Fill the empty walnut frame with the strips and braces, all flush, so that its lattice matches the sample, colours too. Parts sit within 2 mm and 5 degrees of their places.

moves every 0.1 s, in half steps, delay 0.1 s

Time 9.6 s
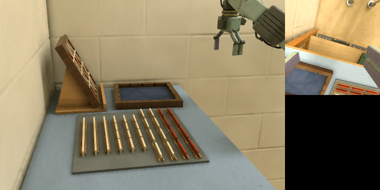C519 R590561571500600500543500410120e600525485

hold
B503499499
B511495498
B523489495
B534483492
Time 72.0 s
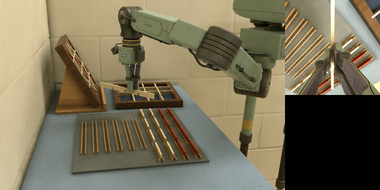C519 R493582518500600499552501585006e546537448

R537520592501462499500e453508538
R536522594500462500500e450508543
R533528594500462500500e443518547
R534530595501462501500e444518555
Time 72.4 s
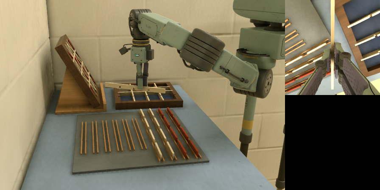C519 R501586537500600499528501596006e535538457

R537532595501462501500e450510557
R537532589503464500500e450518560
R535530578501468499500e457516556
R529530561501472499500e470508546
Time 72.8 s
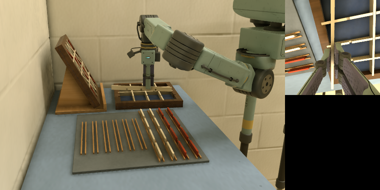C519 R509593556500600499502501600006e525541470

R521524541501480501500
R515522527501488501500
R507516513
R501510504
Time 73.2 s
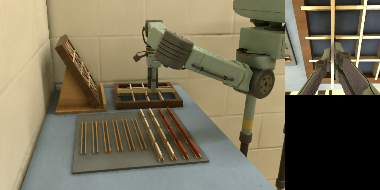C519 R513598564500600500489500599006e523541474

R501504501
hold
R500500500
hold
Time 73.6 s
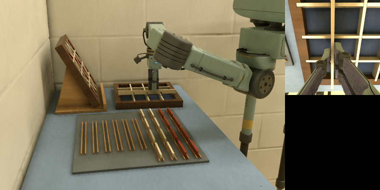C519 R513599564500600500490500599006e523541474

hold
R499504499499498501500
R497508497499498504500
R499510499
R500508500
R500506503
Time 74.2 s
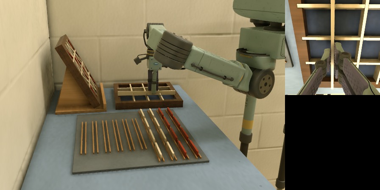C519 R512600564498600499488501599006e523541474

R500506503
R503506503
R504504501501500499500
R504504499501500496500
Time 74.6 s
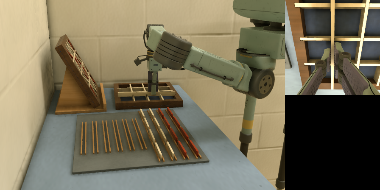C519 R513602564499600499489501599006e522542475

R501504496
R499508499
R497510500
R499510501
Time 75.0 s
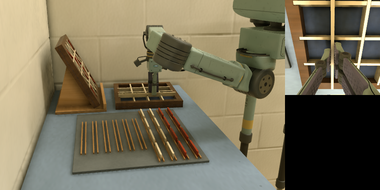C519 R513603564500600500489500599006e522543474

R500508500
R500508500
R500510500
R500508500
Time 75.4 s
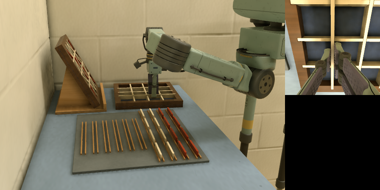C519 R513605564500600500489500599006e522544474

R500506500
R500506500
hold
hold
R500506500500500500512
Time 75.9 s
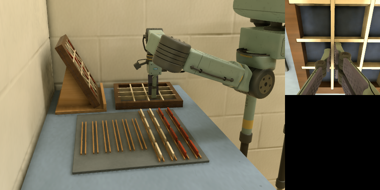C519 R513605564500600500489500599006e522544474

hold
hold
hold
hold
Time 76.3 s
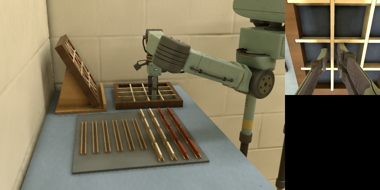C519 R513606564500600500489500599018e521544474

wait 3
R500490500
R500478497500502500500
R502466490500510500500
R506460483500518500500
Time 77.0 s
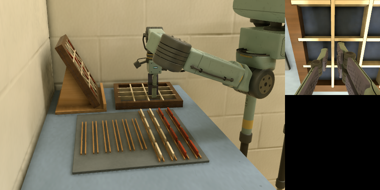C519 R513603564500600500490500599018e522543474

R510464473500528500500
R513470465500536500500
R513478462499540499500
R513484462499540499500e510522468
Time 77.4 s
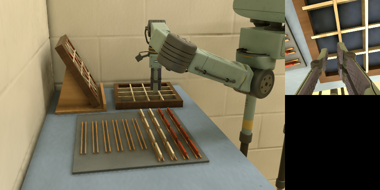C519 R515595557500600500515500599018e526543468

R513488459500540500500
R512492461500540500500
R513494462499540499500
R513496462499540499500
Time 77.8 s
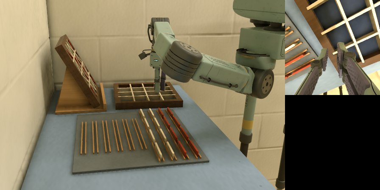C519 R518593550500600500539500592018e528547462

R513498462500540500500e519516468
R513498462500540500500e530496465
R515500461500540500500e533496465
R515500461499540499500e527508468
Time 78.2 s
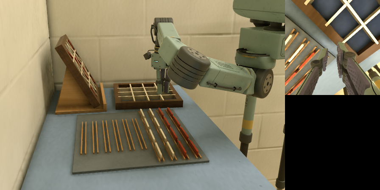C519 R521593541500600500567500574018e534549453

R513502462499540499500e531500466
R513506462500540500500e534500466
R513506462500540500500e536502465
R513508462500540500500e540500466
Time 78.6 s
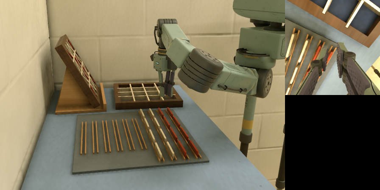C519 R524594533500600500585500552018e540551446

R512512461500540500500e539506468
R513514462499540499500e539504468
R512516466499534499500e537500472
R510518473500528500500e530506479
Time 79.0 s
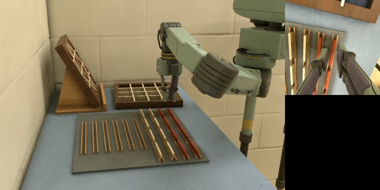C519 R526596526500600500596500529018e547551440

R507518482500520500500
R506520486500514500500
R501516493
R500510497500502500500
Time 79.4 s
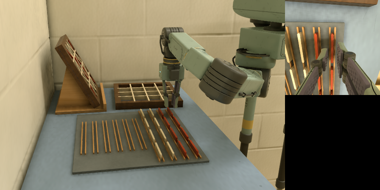C519 R527600522500600500599500516018e551554436

hold
R500502500
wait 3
R500510500
R501520499
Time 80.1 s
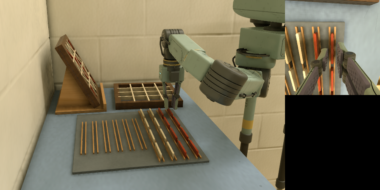C519 R527601522500600500599500516018e551555436

R501522499
R500516500500502500482
R499510501
R500506500500500500500
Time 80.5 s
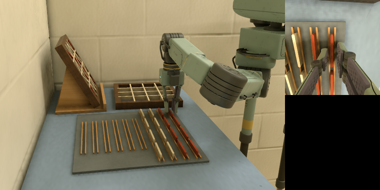C519 R527605522500600500599500515015e551557436

hold
hold
hold
hold
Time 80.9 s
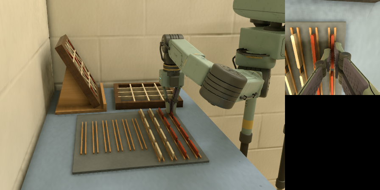C519 R527605522500600500599500516006e551557436

R500490500
R499478501
R491460506500504500500
R481450513500510500500
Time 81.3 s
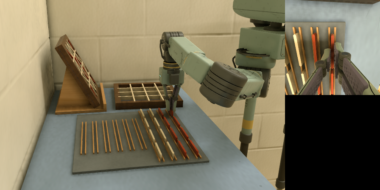C519 R527601522500600500599500515005e551555436

R462444526499520499500
R444450540499530499500e458448549
R433462549499536499500e453452555
R432474550500538500500e447474557
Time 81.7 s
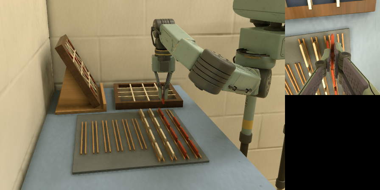C519 R517591529501600499600499496005e543546445

R432488550500540500500
R430494549500538500500
R430500549500538500500
R433506549500538500500
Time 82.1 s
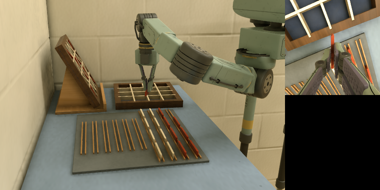C519 R502589540502600498595497469005e531547458

R432514550500538500500
R432520550501536501500
R440526542501532501500e467512549
R452528533501528501500e483492537
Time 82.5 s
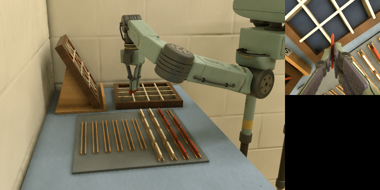C519 R489592550503600498584496446005e522550470

R466530522500520500500e490490527
R480528514501510501500
R490522507501504501500
R497514503
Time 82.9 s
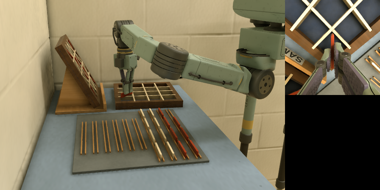C519 R484598553503600498578497438005e520550473

hold
hold
hold
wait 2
R503506500
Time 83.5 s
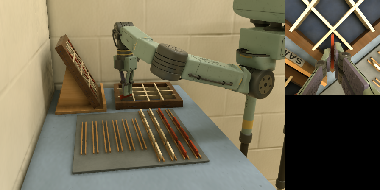C519 R484598553502600498578497438005e520550473

R503510500499500499500
R501512501
R500510500
R499508499
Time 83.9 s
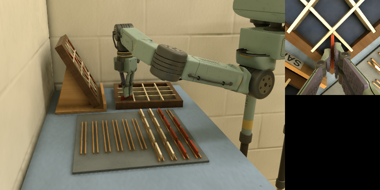C519 R484600553503600497578496438005e520551473

R499508499
R499512499
R500518500
R500518500
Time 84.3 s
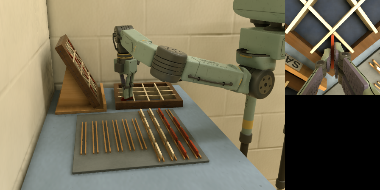C519 R484603553503600497578496438005e519552473

R500514500
R500508500
hold
hold
R500502500500500500510
